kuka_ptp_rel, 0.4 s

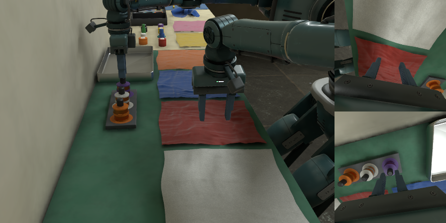R joints 89 10 -86 57 -93 93 -133, 576 -59 88, 0 0 -100, 0 -100 0, 26. L joints 106 66 -109 131 -83 74 -27, 339 210 73, 0 -17 -99, 100 1 0, 50. Torso joints 266. Base. Camera 476 939 449, -3 -89 -45, -100 4 -1

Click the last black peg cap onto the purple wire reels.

R: GRIP(1.6)
